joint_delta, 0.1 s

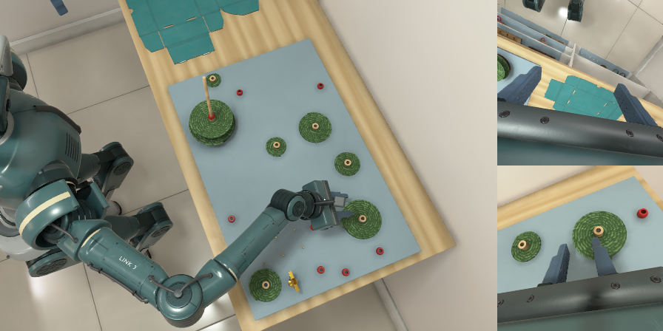R joints 113 70 -122 85 -122 43 56, 607 -535 67, 70 -30 -64, -40 -92 0, 34. L joints 160 45 -110 102 -36 111 -121, 287 209 345, 0 0 -100, 0 100 0, 110. Torso joints 258. Base. Camera 259 -613 1116, 19 27 -94, 82 -58 0

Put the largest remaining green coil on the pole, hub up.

R467467509382586443402500 B500500500
